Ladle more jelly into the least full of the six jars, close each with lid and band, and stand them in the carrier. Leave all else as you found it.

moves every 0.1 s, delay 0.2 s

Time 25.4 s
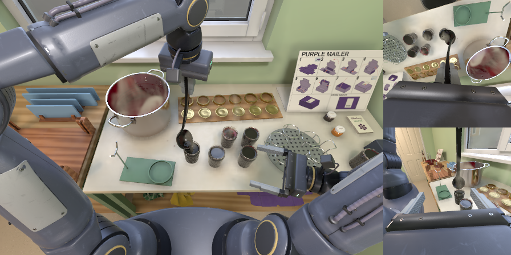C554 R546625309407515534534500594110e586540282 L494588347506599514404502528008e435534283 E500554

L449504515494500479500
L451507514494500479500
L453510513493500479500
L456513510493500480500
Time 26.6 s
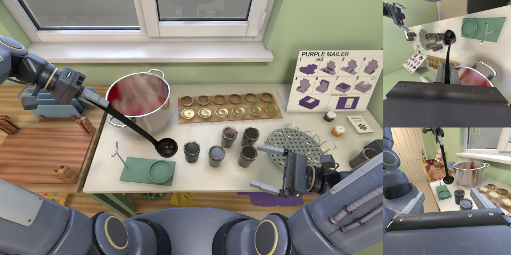C554 R546625309407515534534500594110e586540282 L433604343570571503429569513008e413538270 E500554

L481535484499496496500
L491530491499498497500
L497518496
hold
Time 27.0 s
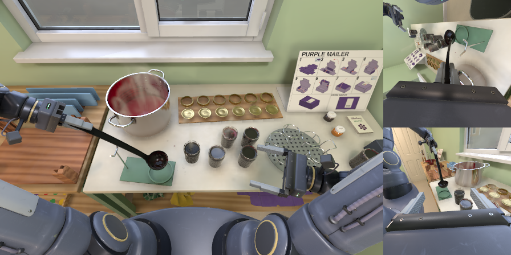C554 R546625309407515534534500594110e586540282 L421619333576564508435576507008e409540270 E500554

hold
hold
hold
hold
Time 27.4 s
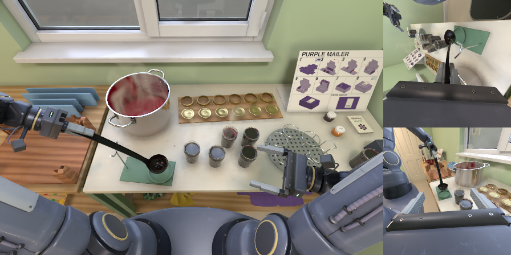C554 R546625309407515534534500594110e586540282 L420624332577564508436577507008e407542272 E500554

hold
L500499499500500499500
hold
hold
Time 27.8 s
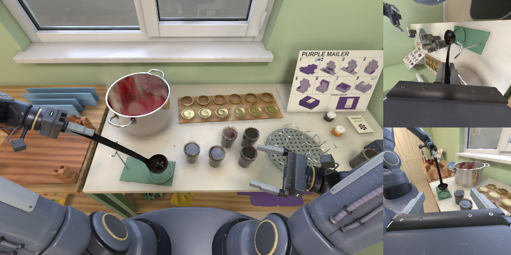C554 R546625309407515534534500594110e586540282 L420624332577564508436577507008e407542272 E500554

hold
L501499498
hold
hold
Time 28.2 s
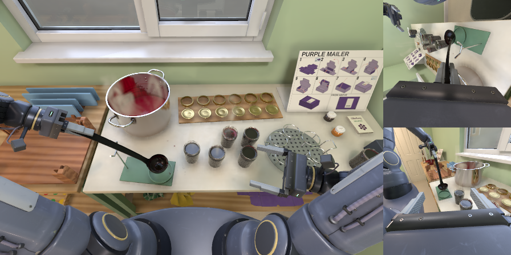C554 R546625309407515534534500594110e586540282 L420624332577563508436577506008e407542272 E500554

hold
hold
hold
hold
